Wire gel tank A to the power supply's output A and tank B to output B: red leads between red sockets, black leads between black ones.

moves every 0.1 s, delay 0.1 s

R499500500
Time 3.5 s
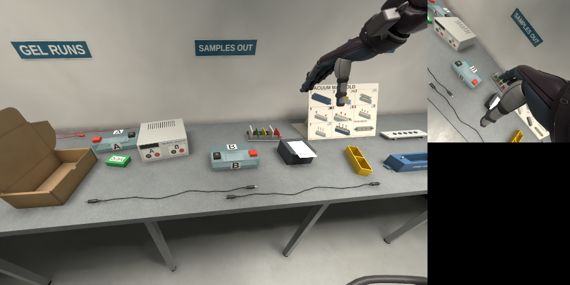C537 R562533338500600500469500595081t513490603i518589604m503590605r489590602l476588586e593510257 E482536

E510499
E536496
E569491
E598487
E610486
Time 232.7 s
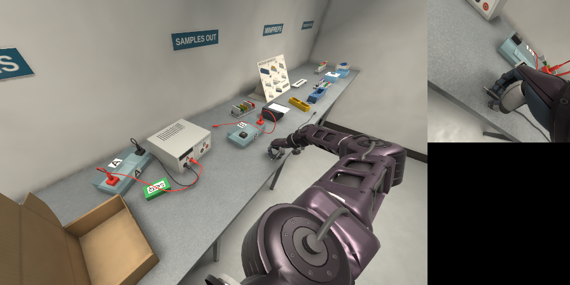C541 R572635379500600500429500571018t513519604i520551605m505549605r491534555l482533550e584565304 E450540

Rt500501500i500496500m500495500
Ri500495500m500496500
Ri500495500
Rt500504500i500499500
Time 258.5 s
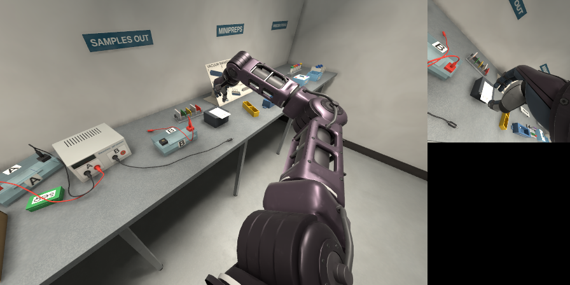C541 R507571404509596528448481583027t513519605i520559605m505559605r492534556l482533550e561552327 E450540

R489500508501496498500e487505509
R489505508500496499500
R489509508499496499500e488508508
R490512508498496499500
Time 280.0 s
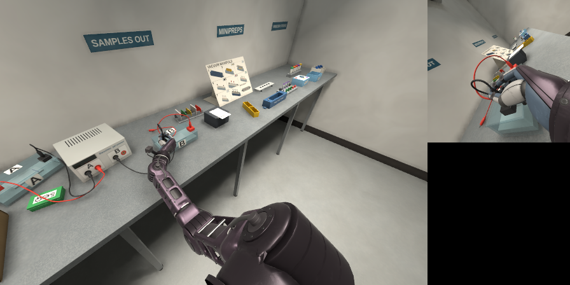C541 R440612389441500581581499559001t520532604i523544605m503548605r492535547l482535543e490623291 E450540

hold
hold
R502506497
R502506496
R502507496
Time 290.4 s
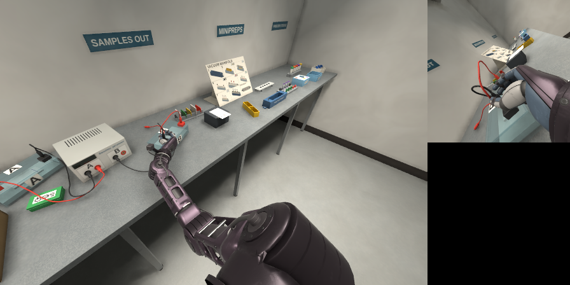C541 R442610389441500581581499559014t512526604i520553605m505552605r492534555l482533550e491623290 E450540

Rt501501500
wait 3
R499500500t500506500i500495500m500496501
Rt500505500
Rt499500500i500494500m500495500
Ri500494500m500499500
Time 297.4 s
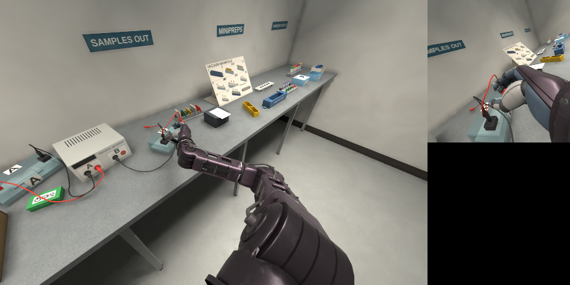C541 R457598382423533555549475584022t512522604i519557606m505557605r492533555l482533550e543602321 E450540

R556507520490504475500e539431514
R567504519490507475500e537428507
R576499518489511476500e535428499
R585493514489515478500
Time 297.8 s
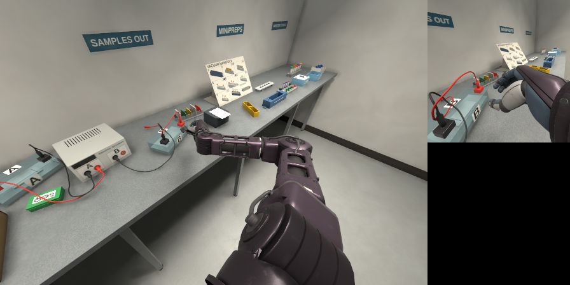C541 R477602389440561552544471585022t512522604i519557606m505557605r492533555l482533550e557578326 E450540

R589488509489518480500
R592483504490520481500e525434479
R592477498490522483500
R591473492491523486500
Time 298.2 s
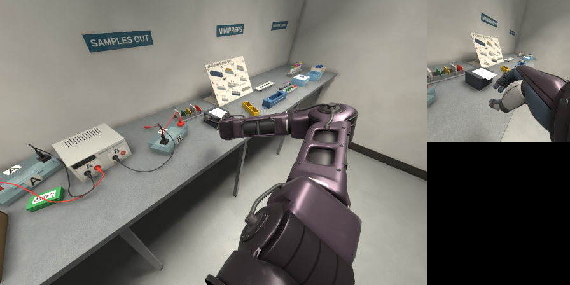C541 R511600393470580551554470579022t512522604i519557606m505557605r492533555l482533550e568550322 E450540

R586470486492523489500
R580469481493523491500
R571469477494522493500
R563471475495521494500e504465470
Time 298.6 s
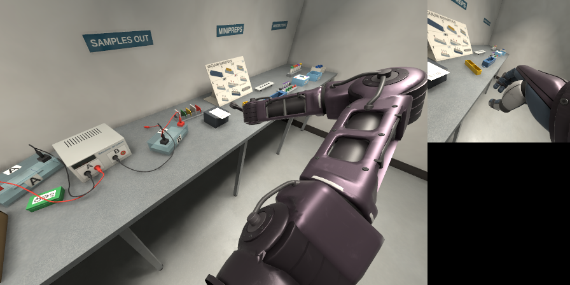C541 R545589389497588547570468564022t512522604i519557606m505557605r492533555l482533550e574530310 E450540

R555474474497519496500e502469472
R545477476497516497500e500475476
R536480478498514498500e500480479
R526485483498511498500e499486485
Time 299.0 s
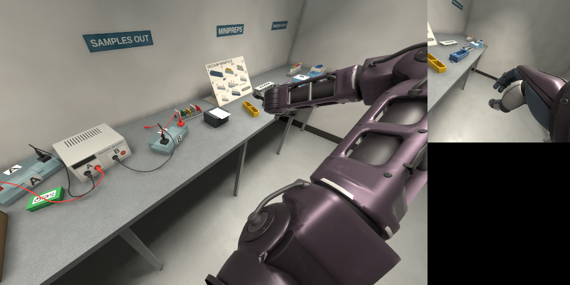C541 R568580379513590541582467546022t512522604i519557606m505557605r492533555l482533550e575518298 E450540

R518489487499508499500e499491490
R509494493
R502497497
R499499499
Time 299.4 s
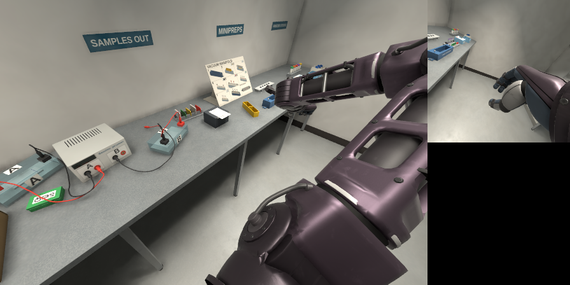C541 R576575374518591538586467538022t512522604i519557606m505557605r492533555l482533550e575513293 E450540

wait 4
R498500500
R497500500
hold
hold
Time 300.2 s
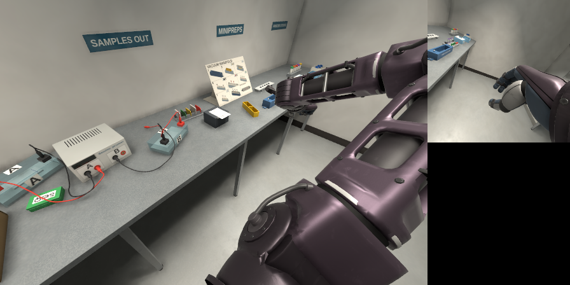C541 R576575374518591538587467538022t512522604i519557606m505557605r492533555l482533550e575513293 E450540

hold
B501500501
B508501508
B519502520
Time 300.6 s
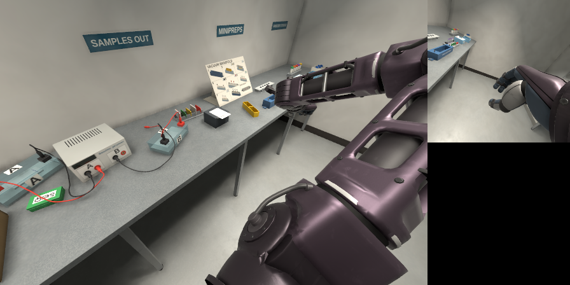C541 R576575374518591538587467538022t512522604i519557606m505557605r492533555l482533550e575513293 E450540

B532503534
B544504546
B553506556
B561508564
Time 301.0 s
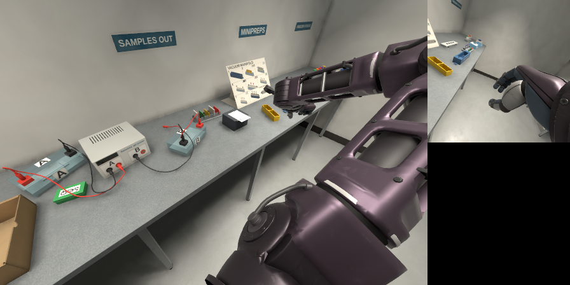C541 R575575374518591538587467538022t512522604i519557606m505557605r492533555l482533550e577514291 E450540

B565509569
B567509571
B567509571
B566509570
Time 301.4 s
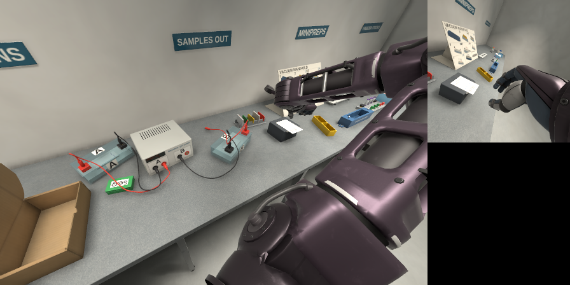C541 R576575374518591538587467538022t512522604i519557606m505557605r492533555l482533550e579513289 E450540

B561508564
B553506557
B543505546
B534503536
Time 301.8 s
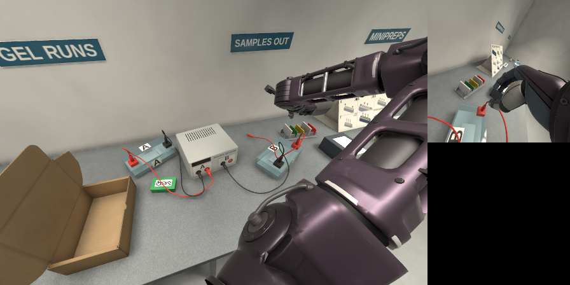C541 R576575374519591537586467538022t512522604i519557606m505557605r492533555l482533550e579513290 E450540

B522502523
hold
hold
hold
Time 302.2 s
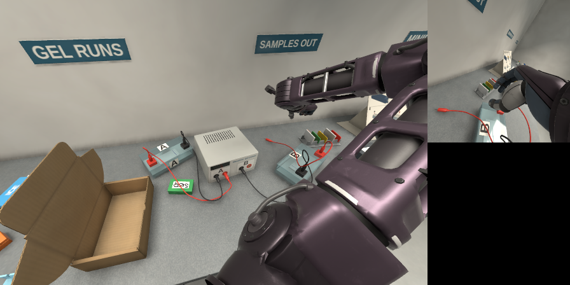C541 R576575374519591537586467538022t512522604i519557606m505557605r492533555l482533550e576513293 E450540

hold
hold
hold
hold
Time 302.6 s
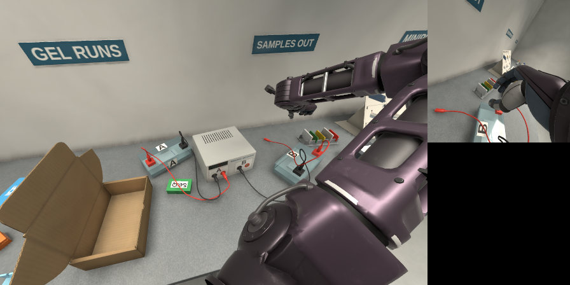C541 R576575374518591538587467538022t512522604i519557606m505557605r492533555l482533550e575513293 E450540

hold
hold
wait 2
R499502500
R499508499e500510501
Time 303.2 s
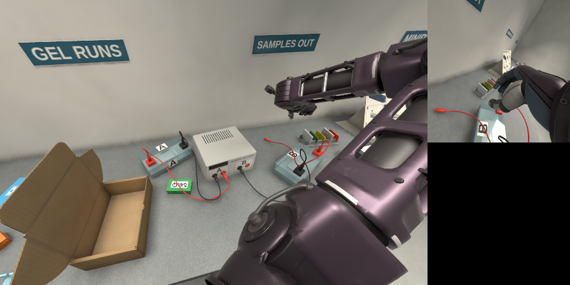C541 R576575374518591538587467538022t512522604i519557606m505557605r492533555l482533550e575513294 E450540

R499517499e500519501
R498524499e500525501
R499523500e500525501
R499519500e500521500
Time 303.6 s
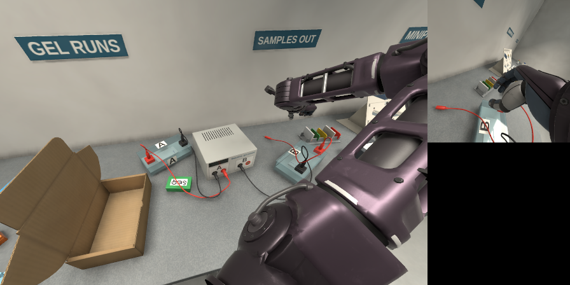C541 R576576374518591538587467538022t512522604i519557606m505557605r492533555l482533550e575514294 E450540

hold
hold
hold
hold
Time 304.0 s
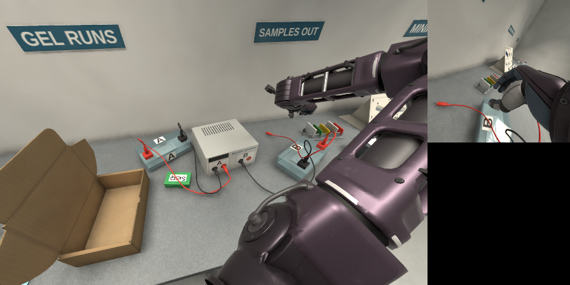C541 R576575374518591538587467538022t512522604i519557606m505557605r492533555l482533550e575513293 E450540

hold
R504504507496500502500t500505500i500494500m500495500
R511508515492500504500
R520514526487500506500i500494500m500495500
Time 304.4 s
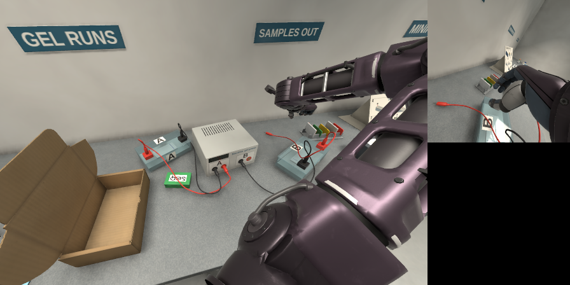C541 R576575375518591537587468538020t512523604i520555606m505556605r492533555l482533550e575514294 E450540

R526518533483500508500t500504500i500494500m500495500
R530523538481499509500t500504500i500494500m500495500
R530528537481499509500t500504500i500493500m500495500
R526539530484499507500t500504500i500494499m500495500
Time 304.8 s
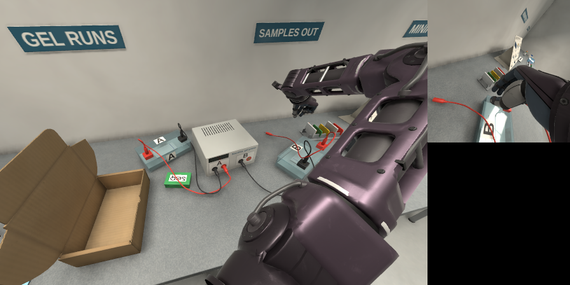C541 R584581384510597520589482542009t512528604i520548606m505550605r492533555l482533550e574522303 E450540

R519548520488500505500t500504500i500496499m500495500
R511554509493500503500t500505500m500496500
R505554501t500505500
R503549496t500504499i500498500m500498499
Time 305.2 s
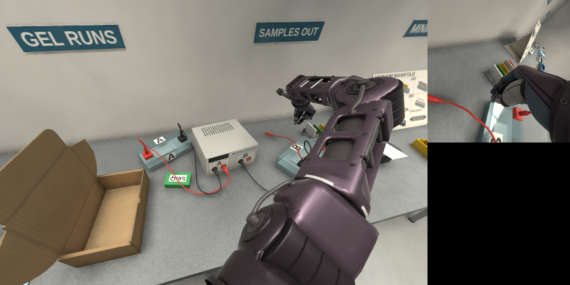C541 R593599393500600500590500545000t513533605i520542605m505543605r492533555l482533550e572538315 E450540

R504540494t501509497i499495499m500495498r500501498l501500498
R505528492t501507497i499496498m500496498r500500497
R507518491t500503499i499498499m500498499l501500498
R508509490r500500498l500500498
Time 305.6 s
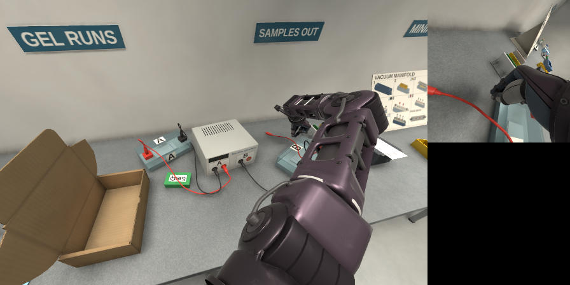C541 R595615392500600500589500545000t513535604i520541605m505542605r492534553l482533549e572545317 E450540

R509503491t501505499m500498499r500501499
R509500491
R510499491t501504499
R511499490m500499500r500500501l500500501
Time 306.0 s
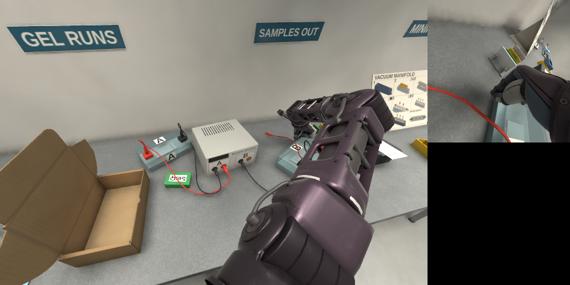C541 R598617389500600500589500545000t512534605i519540605m505541605r492534552l482533547e572543316 E450540

R513499488
R513499488r500500501
R513499488i500501500m499499499r500500501l500500501
R512499488t500503498i501501500r500500501
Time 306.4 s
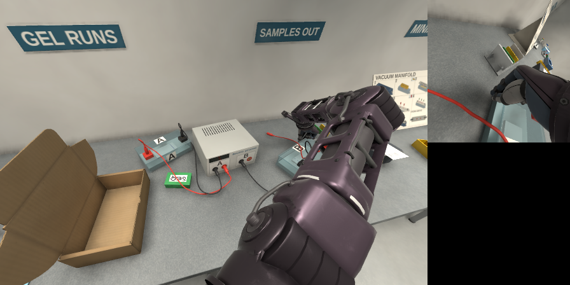C541 R602617386500600500589500545000t512534605i519540605m506541605r492534553l482533548e574541314 E450540

R513499488
R513499487t500505498
R513499488t501506499i500501500m499498499r500500499l501500499
R511498488r500500498
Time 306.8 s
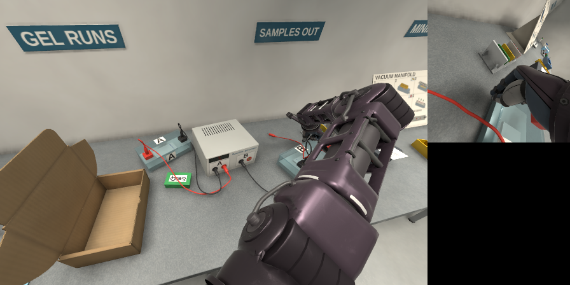C541 R606617383500600500589500545000t512534604i520540605m505541605r492534553l482533548e575539313 E450540

R509497491m500498499
R499491498t501500499i502508502m500503500r499500500
R488483507t500490500i501514502m500513501r500500502l500500501
R478469514500499500500t500484500i501517501m501518500r500499503
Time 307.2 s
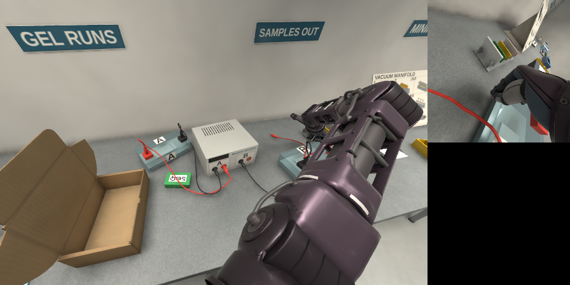C541 R609617381500600500589500545000t512534605i520541605m505542605r492534552l482533547e575538312 E450540

R473462518500497500500t500485500i500516500m500515500l500500501
R468468524500491500500i500511499r500500502l500500502
R463481529500485500500i499506499
R460496531500480500500
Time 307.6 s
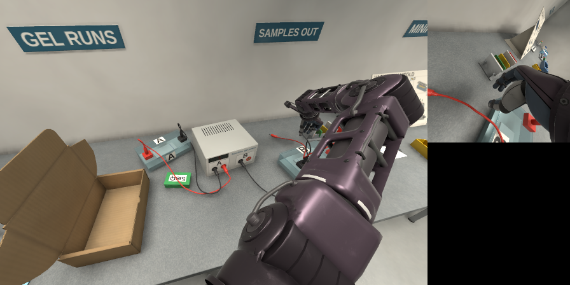C541 R600605388500600500587500549028t512519604i520559606m505560605r492533555l482533549e574535312 E450540

R459503532500478500500
R460507531501478500500
R462507530501478500500
R468506525501481500500
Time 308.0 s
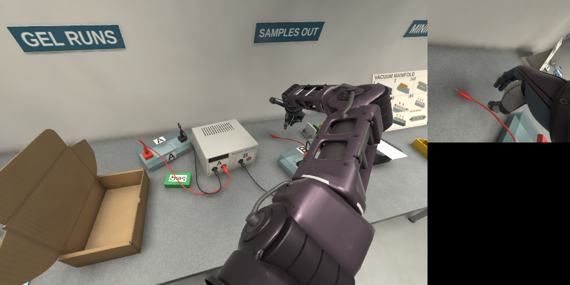C541 R585605400500600499571501570031t512518604i519561606m505561605r492534556l482533550e571542317 E450540

R476504518500486500500
R486502510501492500500
hold
hold
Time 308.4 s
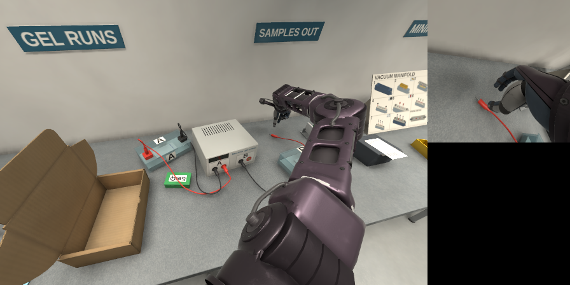C541 R576607408500600499556500583031t512517604i519561606m505561605r492534556l482533550e568550321 E450540

hold
hold
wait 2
R499499498
R500499498
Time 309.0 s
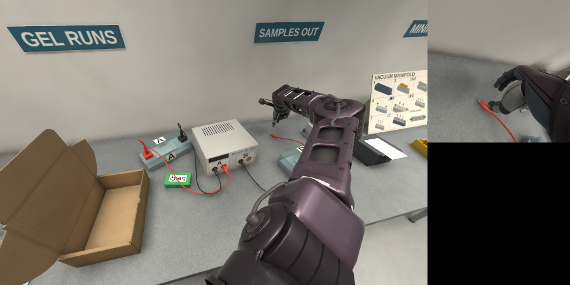C541 R575607408500600500556500583031t512517604i519561606m505561605r492534556l482533550e568550321 E450540

hold
hold
hold
hold
Re497497502
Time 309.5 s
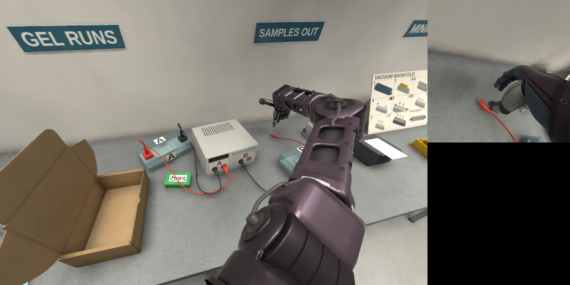C541 R576607408500600500556500583031t512517604i519561606m505561605r492534556l482533550e569550321 E450540

Re494491503
Re491486505
Re490486505
Re489486505
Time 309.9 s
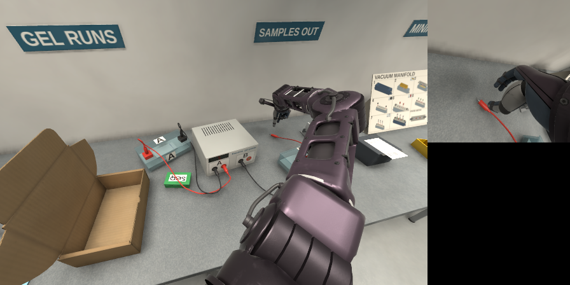C541 R576607408500600500556500583031t512517604i519561606m505561605r492534556l482533550e567546322 E450540

Re489488505
Re487487506
R499499498e486488507
Re483488508
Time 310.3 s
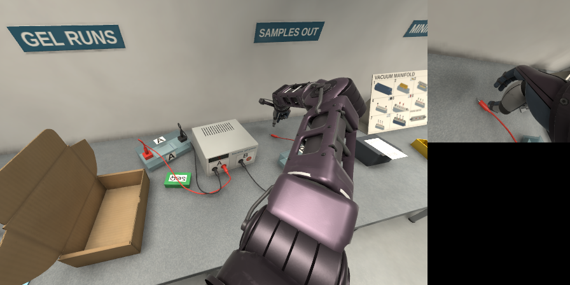C541 R576607408500600500556500583031t512517604i519561606m505561605r492534556l482533550e563540323 E450540

Re485491506
R499499499
hold
R499499499
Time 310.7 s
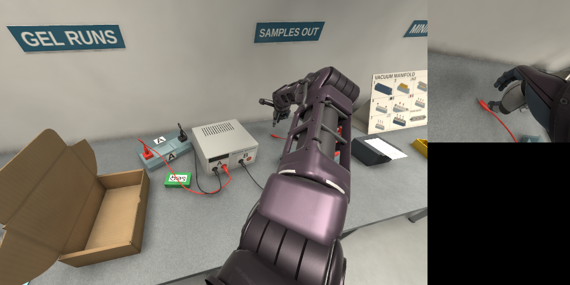C541 R576607408500600500556500583031t512517604i519561606m505561605r492534556l482533550e557536325 E450540

hold
hold
R500494498498503498500
R501489497497506497500
R503482495495510495500
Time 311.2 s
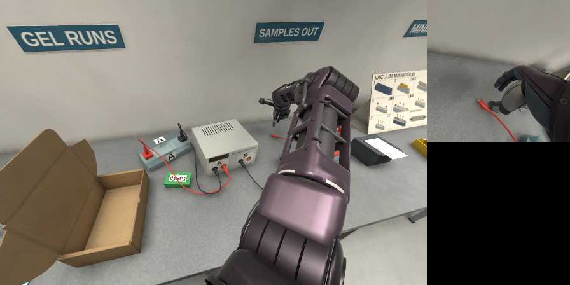C541 R576606408501600499557500582031t512517604i519561606m505561605r492534556l482533550e557536326 E450540

R503479494494513493500
R504483493493514492500
R503492494493514492500
R503510495495509495500
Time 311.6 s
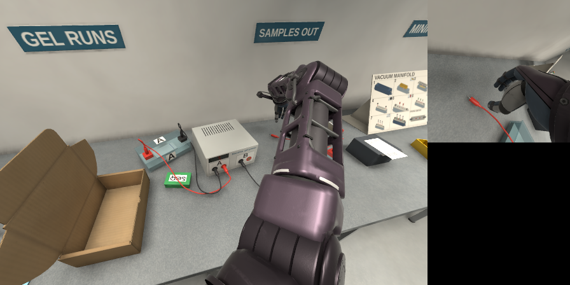C541 R578599406509599490570501572031t512517604i519561606m505561605r492534556l482533550e552534328 E450540

R501525497498505497500
R500535498e494521508
R500536498e494522508
R499530498
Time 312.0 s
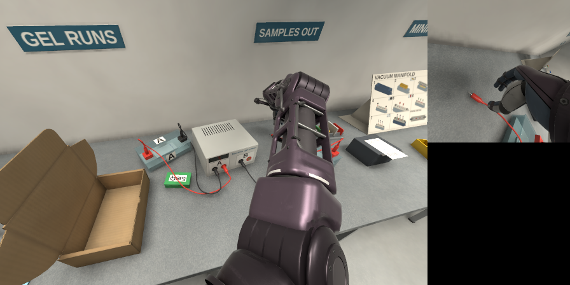C541 R578608405512598487574500567031t512517604i519561606m505561605r492534556l482533550e548539331 E450540

R499522498
R499512498
hold
hold
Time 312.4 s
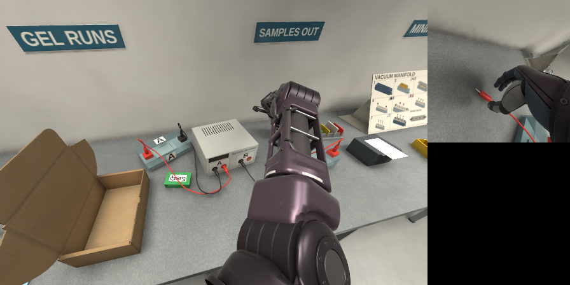C541 R579616405512598487574500567031t512517604i519561606m505561605r492534556l482533550e547545332 E450540

hold
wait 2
R500507498
R500514498500499501500
R500520498
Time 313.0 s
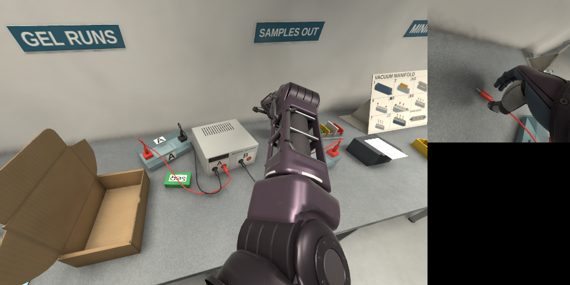C541 R579618405512598487574500567031t512517604i519561606m505561605r492534556l482533550e547545333 E450540

R500519499501499501500
R500513499
hold
hold
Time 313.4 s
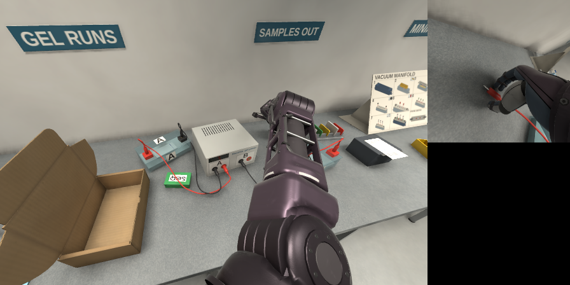C541 R579624405511599487574500568031t512517604i519561606m505561605r492534556l482533550e547551333 E450540

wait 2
Rt500505500i500493500m500495500
hold
Rt500505500i500493499m500495500
Rt500504500i500493499m500495500
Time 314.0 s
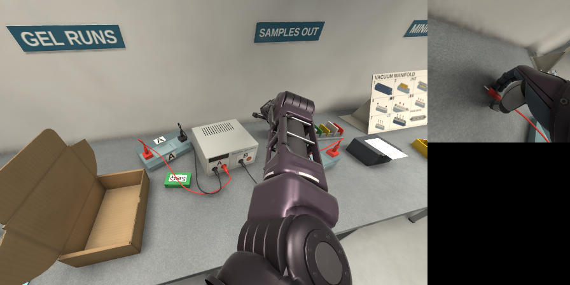C541 R579624405511599487574500568023t512521604i520556606m505557605r492534556l482533550e547551333 E450540

Rt500504500m500495500
Rt500504500i500496500m500495500
Rt500504500i500496500m500495500
Rt500504500i500497500m500495500
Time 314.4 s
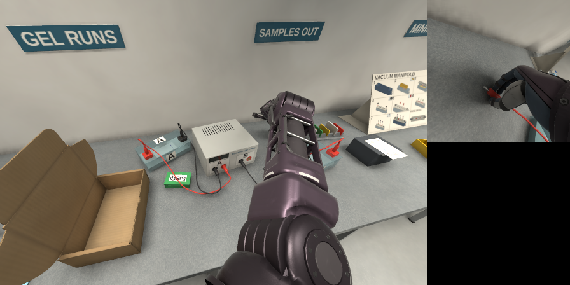C541 R579624405511599487574500568013t513525604i520550605m505552605r492534556l482533550e547551333 E450540

Rt500499500i500501500m500494500
Rt500504499i500498499m500498499
Rt501509498i499496499m500498498r500500498l500500499
Rt501515496i499494498m500496497l500500498
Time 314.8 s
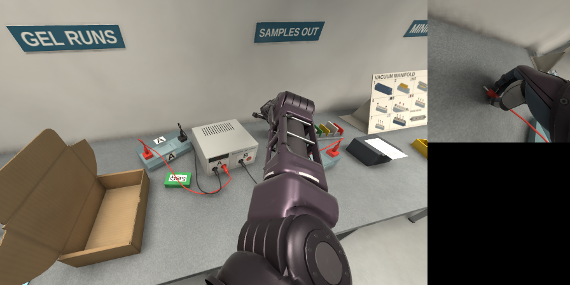C541 R579624405511599487574500568010t513525605i520549605m505547606r492534556l482533550e547551333 E450540

Rr500500497l501500498
Ri499493498m499493497l501500498
Rr500500498l501500498
Rr500500498l500500498
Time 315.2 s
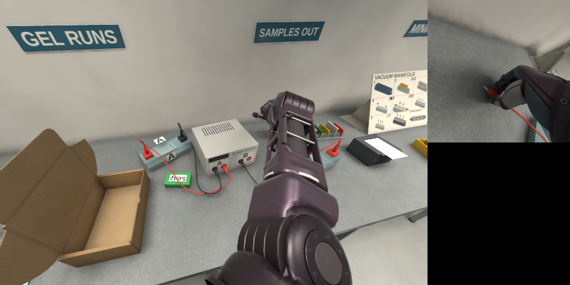C541 R579624405511599487574500568008t512527605i520548605m506548605r492534553l483533548e547551333 E450540

Rr500500498l500500498
hold
Rm500494497r500500498l500500498
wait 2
Rr500501498l500501499
R499498498
R499488498
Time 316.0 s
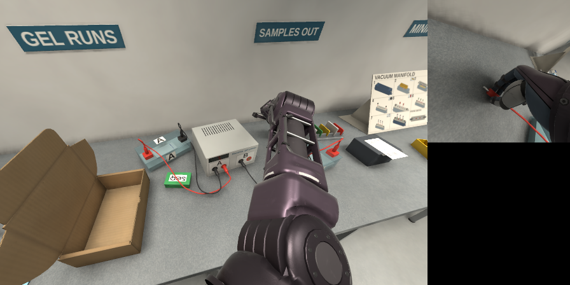C541 R579624405511599488574500568008t512527605i520548606m506548605r492534548l482534544e547551333 E450540

R499476498
R499461498t502513496r499501499l500501499
R498454497e503470492
R493466493
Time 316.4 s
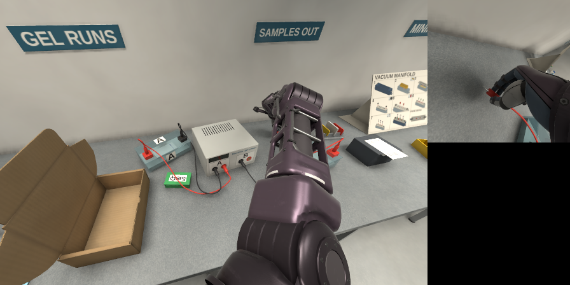C541 R579615405511599488574500568008t513527605i520548606m506548605r492535547l482535543e548545332 E450540

R488484489
R489498489
hold
hold
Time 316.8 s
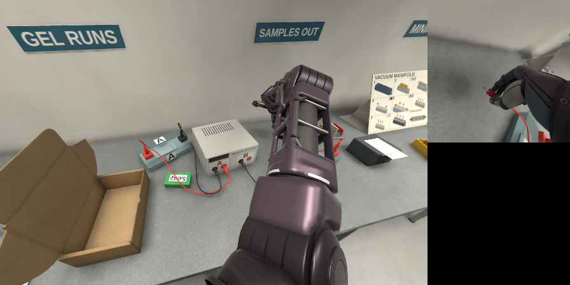C541 R576609403511599488574500568008t513527605i520548606m506548605r491535547l482535543e547536330 E450540

hold
hold
R500488499499501502500
R499475497498503505500
R495463488496505509500
